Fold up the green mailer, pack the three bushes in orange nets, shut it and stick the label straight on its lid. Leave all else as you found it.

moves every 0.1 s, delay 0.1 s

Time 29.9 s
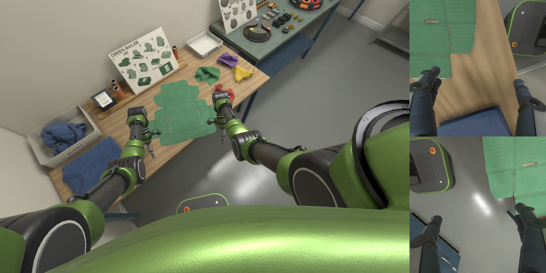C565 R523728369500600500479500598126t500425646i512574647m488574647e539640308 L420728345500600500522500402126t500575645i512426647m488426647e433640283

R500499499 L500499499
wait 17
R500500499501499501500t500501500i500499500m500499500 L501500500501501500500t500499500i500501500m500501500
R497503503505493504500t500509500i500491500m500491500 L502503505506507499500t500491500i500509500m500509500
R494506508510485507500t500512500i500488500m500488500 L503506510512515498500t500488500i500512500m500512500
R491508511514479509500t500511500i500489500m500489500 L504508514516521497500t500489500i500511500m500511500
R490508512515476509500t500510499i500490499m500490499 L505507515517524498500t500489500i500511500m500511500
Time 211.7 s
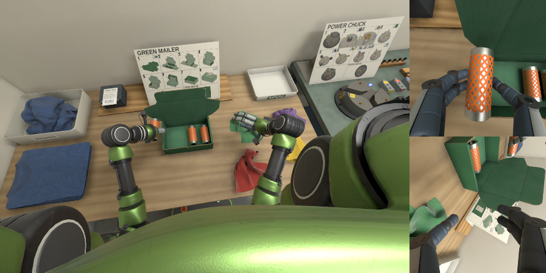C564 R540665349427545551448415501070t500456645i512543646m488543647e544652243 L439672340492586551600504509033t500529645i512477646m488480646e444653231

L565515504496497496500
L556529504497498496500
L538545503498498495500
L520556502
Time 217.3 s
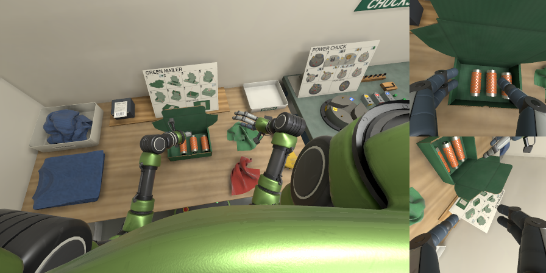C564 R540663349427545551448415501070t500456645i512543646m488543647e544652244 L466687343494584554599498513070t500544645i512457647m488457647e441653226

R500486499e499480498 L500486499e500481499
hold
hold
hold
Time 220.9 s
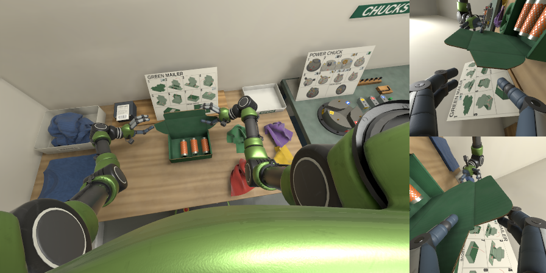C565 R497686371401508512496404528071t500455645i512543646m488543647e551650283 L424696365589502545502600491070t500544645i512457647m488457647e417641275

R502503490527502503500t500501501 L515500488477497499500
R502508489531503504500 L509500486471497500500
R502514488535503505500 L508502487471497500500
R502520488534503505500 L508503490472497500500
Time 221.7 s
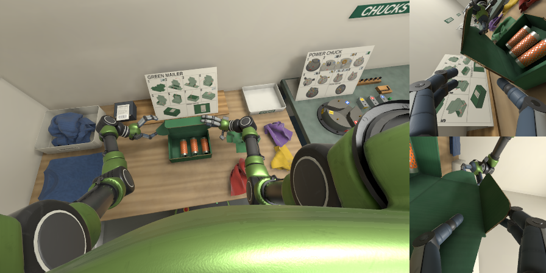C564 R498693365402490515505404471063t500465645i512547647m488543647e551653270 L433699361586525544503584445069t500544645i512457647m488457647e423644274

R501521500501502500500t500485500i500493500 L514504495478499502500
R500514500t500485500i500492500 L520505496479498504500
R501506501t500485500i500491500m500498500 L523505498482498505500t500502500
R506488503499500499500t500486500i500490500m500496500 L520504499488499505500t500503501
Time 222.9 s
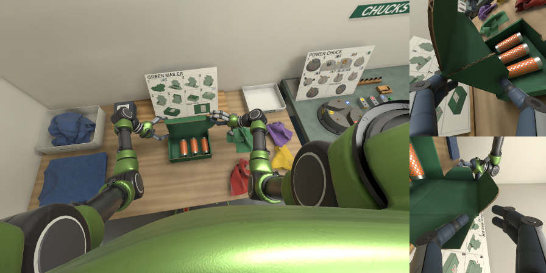C564 R510688368401498516501400494042t500474643i512533646m488533646e552652274 L447702360576551539497563423072t500546646i512457647m488457647e431646271

R540496513486499498500t500492500
R530510520491501499500 Lt500497499
R516525525497503499500
R497530524501504499500
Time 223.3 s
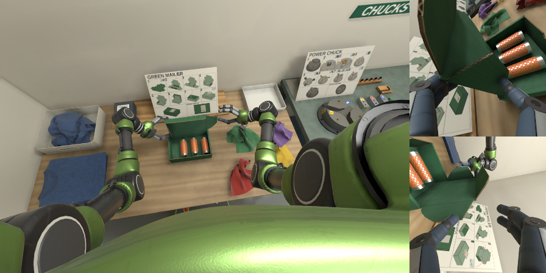C564 R522687372401503515499401510069t500456645i512542647m488543646e556650283 L447702360576552540496564423072t500546646i512457647m488457647e432646270

R482526517502504499500 Lt500497500
R475516508
R475508501
R483502498
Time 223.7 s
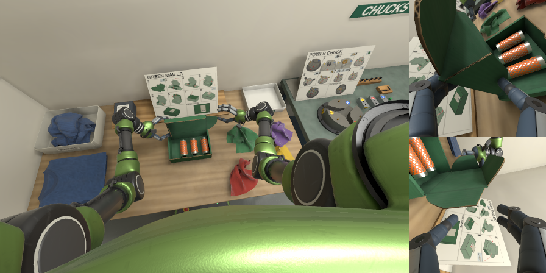C565 R519696379402503518499400509070t500456645i512542647m488543646e557648290 L447702360576552540496564423071t500545645i512457647m488457647e432647270

R491500498 Lt500497501
hold
hold
hold
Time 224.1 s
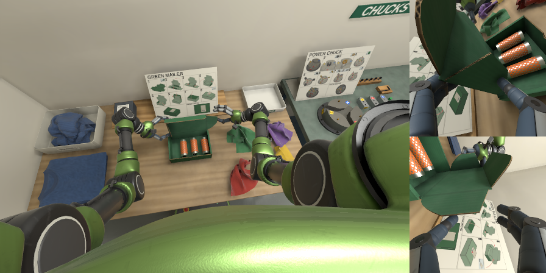C564 R515697379402503519499400509070t500456645i512542647m488543646e556649289 L447702360576552540496564423070t500544646i512457647m488457647e432647270

hold
R501499491490502498500
R501499483480503495500
R500500479475504493500
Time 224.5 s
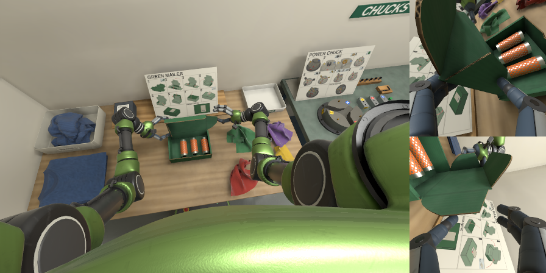C565 R515697378402504520498401511070t500456645i512542647m488543646e555649289 L447702360576552540496564423069t500544646i512457647m488457647e432647270

R498502481476503492500
R496503483478503493500
R495503485479503493500 Lt500498499
R493503487479503493500
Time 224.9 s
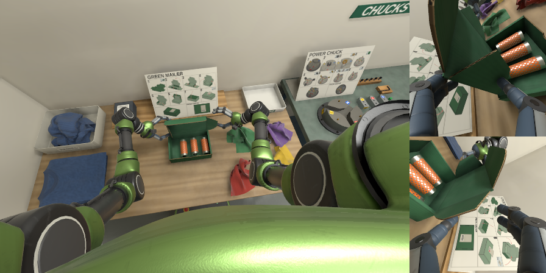C564 R515698373404517521491408538070t500456645i512542647m488543646e554650285 L447702360576552540496564423070t500544646i512457647m488457647e432647270

R491504488479502493500 Lt500498499
R489504490480502492500 Lt500498500
R488505491480502492500
R481505492480502490500
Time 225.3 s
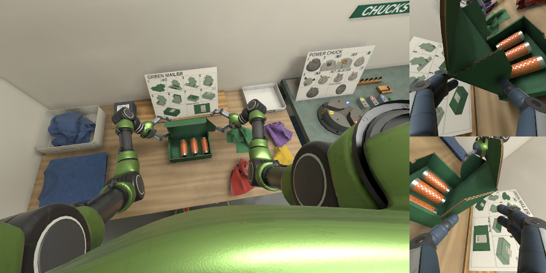C565 R512700369406530518486420558069t500457645i512542647m488543646e553650285 L447702360576552540496564423070t500544645i512457647m488457647e432647270

R473505494481503488500t500498501
R468503497489504487500
R467501498499505487500t500497501 L501500498502499500500
R477502490513505492500 L502502490510499502500
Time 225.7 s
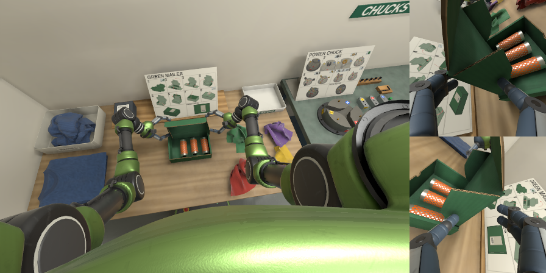C564 R505702367412545514479435573069t500456646i512542647m488543646e550649287 L447702360576552540496564423070t500544645i512457647m488457647e432647270

R489503481523504497500t500499500 L503504480521498504500
R499505472531503502500 L504506472530499505500
R503508469535501505500 L505508468534499505500
R504511469536499506500 L505511469535501505500t500500501
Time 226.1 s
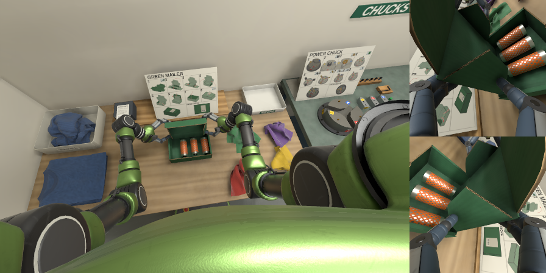C565 R500703363416547527477424561071t500455646i512542647m488543646e550653272 L448703356574546549495577436068t500543645i512457647m488457647e435651258

R504514472536498506500t500501500 L504515472535502504500
R504517475535497506500 L504517475535504503500
R504517479532496506500t500502499 L503518478532504503500
R503513485523497504500 L502514485523503503500t500501500
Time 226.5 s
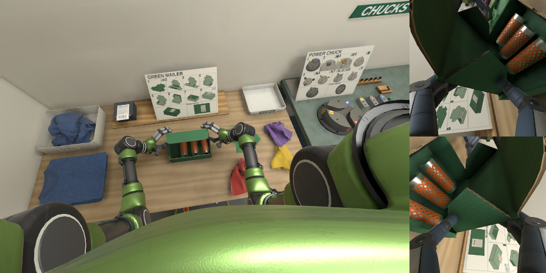C564 R501707355412527540482405526071t500454646i512543647m488543646e551653254 L449707348574527562490595470069t500543646i512457647m488457647e441653241

hold
Rt500502500 L500503496i500501500
hold
R500500499
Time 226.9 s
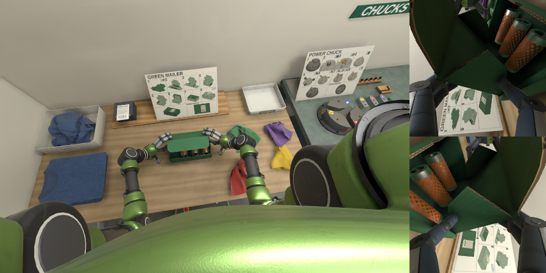C564 R502710352411517542485401507071t500455645i512543647m488543646e551653249 L450710345575517564487599489070t500543646i512456647m488457647e443653236

Rt500503500i500500499 Lt500501499
L491497497501500499500
L473494492i500502499
Rt500502501 L469482487498499502500
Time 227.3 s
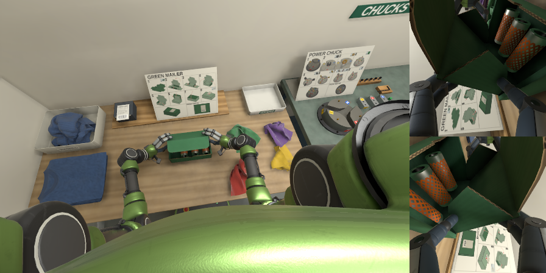C564 R502710351411517542485401506070t500455645i512543646m488543646e551653248 L449710344575517564487599490071t500544645i512456647m488457647e443653236

Rt500502501 L482467482493498507500i500501500
L500453478488496512500i500499500
Ri500499500 L513446475485495516500
Ri500499501 L517442475484495517500
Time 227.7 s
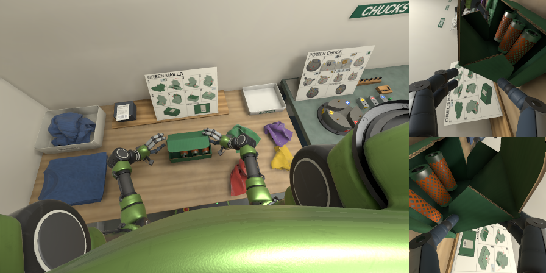C564 R502710351411517542485401507070t500456646i512544646m488543646e551653248 L442702339572525564481597483070t500545645i512458646m488457647e446653231

L518442476484495517500
L521452481487495514500
L527471490
Ri500498500 L533487498
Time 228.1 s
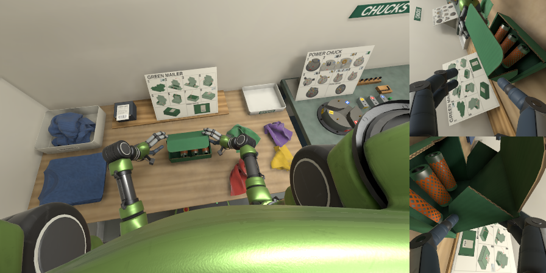C564 R501710352411517542485401507070t500456646i512544647m488543646e550653249 L447686333563547562467588467070t500545645i512457646m488457647e447652223

L536497502
Ri500497500 L531506503
Rt500502499 L519514502501501498500
R501499499500497498500 L508520501503501497500
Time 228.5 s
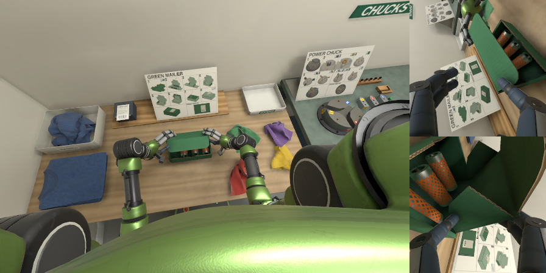C564 R502710352411517542485401507070t500456646i512544647m488543646e551653249 L458682332558553561463585462070t500545645i512457646m488457647e445652220

R502497499499492494500t500501499 L501519500504500496500
R504495500498488490500t500501500 L498516500505500495500t500501501
R505495500497485488500 L497514501506500495500
R506495500496484487500i500501500 L497513503506500495500
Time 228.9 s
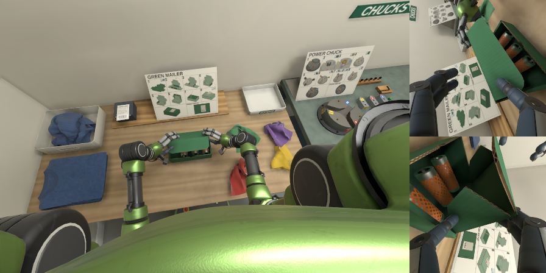C564 R502709351409522535479402506069t500456645i512542647m488543646e550653251 L460688333561549563466587465068t500542645i512457646m488457647e445652219

R507495501496484486500 L498513505506500495500t500504501
R507495501496485486500 L498511505505500495500
R506495500496485486500 Lt500506500
R504495500497487488500
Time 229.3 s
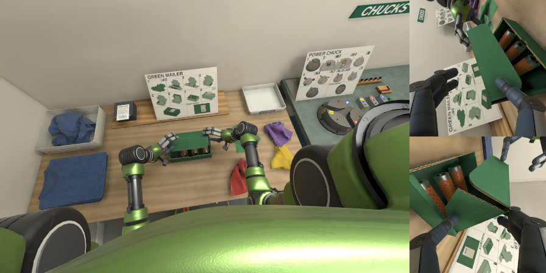C564 R504708351409537518463407506069t500457645i512542647m488543646e550653258 L459691334563542565470591470066t500541646i512457646m488457647e446651218

R503497500t500499500 Lt500507500
Lt500507500
Lt500508500
hold
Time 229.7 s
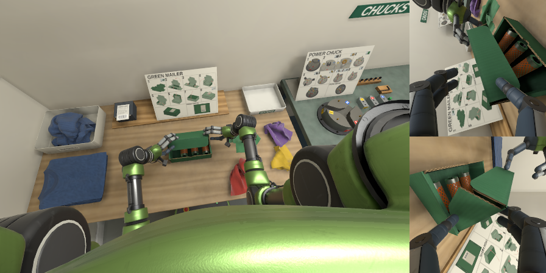C564 R505708351412547507453412503069t500457645i512543647m488543646e550653262 L459692334564540566472592471068t500542645i512457646m488457647e446651218

hold
Lt500506500
hold
R499500500
R498501500500499500500
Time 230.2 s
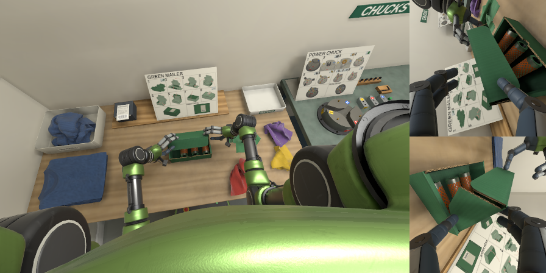C564 R505708351412547507453412503070t500456645i512543647m488543646e550653263 L459692334564540566472592471070t500545645i512457646m488457647e446651218

hold
Lt500505501
R500500499500500500500
Lt500504500
